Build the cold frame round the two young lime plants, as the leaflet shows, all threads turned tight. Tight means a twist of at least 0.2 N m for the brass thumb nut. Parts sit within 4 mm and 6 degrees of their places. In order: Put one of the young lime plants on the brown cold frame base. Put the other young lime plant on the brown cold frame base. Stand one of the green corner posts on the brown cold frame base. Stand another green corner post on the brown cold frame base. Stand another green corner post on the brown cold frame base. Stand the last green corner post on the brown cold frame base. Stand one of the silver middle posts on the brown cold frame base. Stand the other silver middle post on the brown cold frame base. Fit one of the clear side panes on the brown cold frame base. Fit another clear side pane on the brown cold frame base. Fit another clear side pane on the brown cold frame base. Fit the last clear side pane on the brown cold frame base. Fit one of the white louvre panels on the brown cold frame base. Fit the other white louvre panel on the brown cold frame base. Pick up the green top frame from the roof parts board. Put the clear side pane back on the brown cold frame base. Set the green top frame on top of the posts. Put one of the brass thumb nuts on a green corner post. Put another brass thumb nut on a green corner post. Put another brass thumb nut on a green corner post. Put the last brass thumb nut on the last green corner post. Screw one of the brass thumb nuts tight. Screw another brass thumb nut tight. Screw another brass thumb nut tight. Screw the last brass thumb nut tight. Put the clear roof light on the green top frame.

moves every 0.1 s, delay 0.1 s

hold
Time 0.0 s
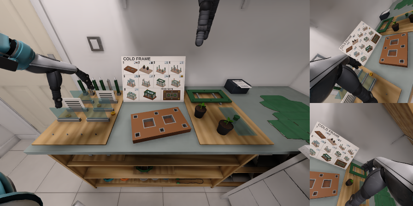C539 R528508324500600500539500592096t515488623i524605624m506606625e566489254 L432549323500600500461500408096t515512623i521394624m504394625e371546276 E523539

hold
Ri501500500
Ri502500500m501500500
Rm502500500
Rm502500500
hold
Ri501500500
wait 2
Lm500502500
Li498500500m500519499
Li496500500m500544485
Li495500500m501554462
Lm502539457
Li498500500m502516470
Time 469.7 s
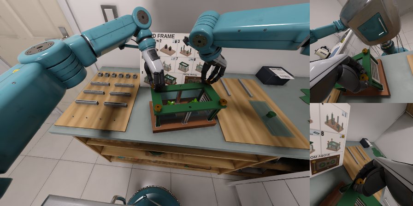C549 R558569343501600500598499522017t515529624i523558624m506565626e584511286 L498570336501600499444501583020t516471624i524435626m506436625e440532308 E506549

R499501499500501501500t500498500i500502500m500502499 Lt500502500i500498500m500498500
R499501499t500496500i499503500m500503499 Lt500504500i500496500m500496500
Rt500496500i500509500m500505499 Lt499505500i500496500m500495500
Ri500511500 L500500500
Rm500502500
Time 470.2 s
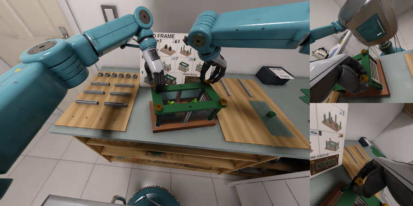C549 R558569343500600501598500520028t515525624i523566625m506570625e583510286 L498570336500600500446500584030t516475624i524431626m506431625e441532308 E506549

Ri500503501
Rt500499501i500499501
hold
R500499500500496500500 L500499500500496500500
R500496500500489500500 L500496500500489500500
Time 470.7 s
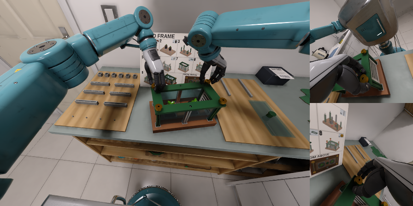C549 R557569343500600500598500520032t515523624i523570626m506571625e583511286 L498570336500600500446500584032t516476624i524430626m506429625e441532308 E506549

R501494500500477500500 L500495500500477500500e470496498
R501496500500462500500 L500496500500462500500e454496496
R500499499500452500500 L499498499500452500500e447496493
R500500499500449500500 L499499499500448500500
R501500499500449500500e541508474 L500500499500448499500
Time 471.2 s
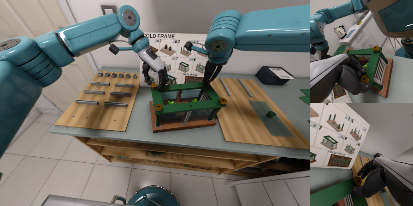C549 R557568343500600500569500573032t515523625i523570626m506571625e594509280 L498568336499600500407499538032t516476624i524430626m506429625e425530307 E506549

R501501500500450500500 L501500499500449499500e466480486
R501500500500451500500 L501500499500451499500
R501500500500453501500e526515480 L500499499500453499500
R501500500500454501500 L500499499500455499500
R501500501500455501500 L500500499500455499500e508472494
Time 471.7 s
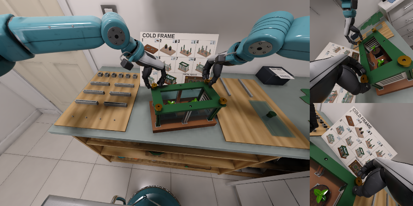C549 R558568343501600500486500599032t515523625i523570626m506571625e612514268 L498568336499600500413499451032t515476624i524430626m506429625e409519300 E506549

R501500502500455501500 L501500500499455499500
R501500501500454500500e501525508 L502500500499453499500e525476500
R501501501500452500500t500502500i500499500m500499500 L501501501500451500500t500499500i500501500
R501502501500450500500m500498500 L501501501500449501500t500497500i500502500m500501500
R500502501500448500500i500498500m500499500 L501501500500448500500t500493499i500504499m500503499e546487503
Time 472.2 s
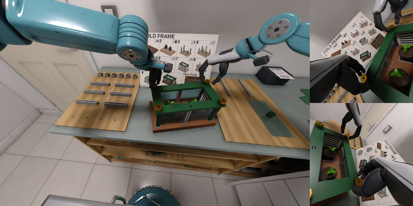C549 R558568343500600500422500563031t515524625i523570626m506570625e614526269 L498568336500600500470500405032t516476624i524430626m506429625e419507299 E506549

R499502500500447500500t500506500i500494500m500495500 L500501500500448500500t500495500i500506500m500505500
R499502500500447499500m500495500 L500502500500448501500e550496501
R499502500500456499500t500506500i500494500m500495500 L501503500499456501500t499498500i500504500m500504500
R499503500500469499500t500505500i500494500m500495500 L501504499499468501500t499497500i500506500m500500501
R499504500500485499500t500500499i500494500m500499500 Lt500501500i500501500
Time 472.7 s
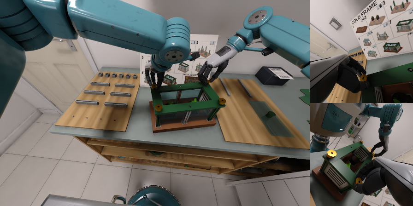C549 R558569344499600500404499473019t516529625i523563626m506565626e596531285 L498569337500600500560500420021t515471624i524437626m506434625e443504301 E506549

R500503501500499499500t500505498i500498499m500498499 L500502499500500500500t501495499i499502499m500503499
R501502500500519498500t500512497i499497498m500496498 L499502499500519500500t502490497i499504498m500506497
R501501500500539498500t500517495i499495497m500494497e544498473 L500501499500538500500t502487497i499506498m500507497e466495499
R501500500500551499500t501516495i499494498m500493497 L500500499500551500500t501487496i499507498
R501500499500554500500 L500500499500554499500
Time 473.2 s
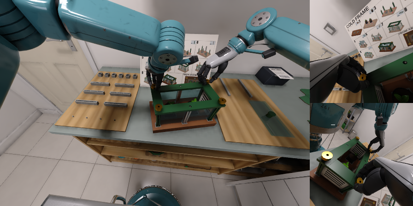C549 R558570343501600500400501501016t514531624i524561625m507564625e601531282 L498570336500600500535500406018t516469624i524438625m506435625e439504301 E506549

R500500500500553500500m499492497e533488467 L499500500500553499500e450508497
R500500500501551501500t503514496 L499499500500550500500
R500500499501548501500 L499499500500548500500t499489497
R500500499501546501500 L500499500500547499500
R499500500500545500500 L500499501500545499500
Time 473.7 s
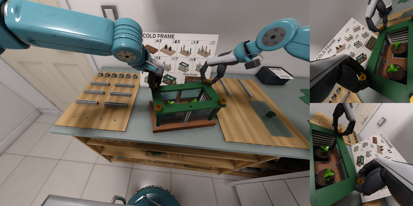C549 R558570343500600500440500580016t515531624i524561625m506564625e615525267 L498570336499600500446499416018t516469624i524438625m506435625e416509299 E506549

R500500500500545500500e492481504 L500499501500544499500
R500500500500545500500 L500499501500544499500e491533506
R499500500500546500500 L500499502500545499500e502543511
R499500500500548500500 L499500502500548500500
R499500500500551500500 L499500501501552500500
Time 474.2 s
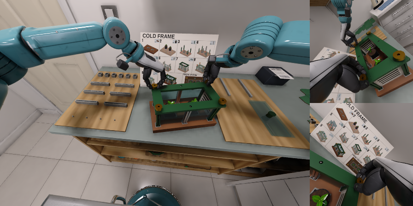C549 R558570343500600500510500600016t515531624i524561625m506564625e610516270 L498570336500600499404500472018t516469624i524438625m506435625e410525302 E506549

R500501500500553500500e460489527 L500500500501554500500
R499501500500555500500 L501500500501554500500
R499500499500555500500 L501500500500555500500e557499509
R499500499499548500500t501509498i499496499m500495499e460499520 L501500500500549500500t499493498i499503499m500504499
R499501499499532500500t500501500i500499500m500499500e470496512 L501500499501532501500t500499500i500501500m500501500
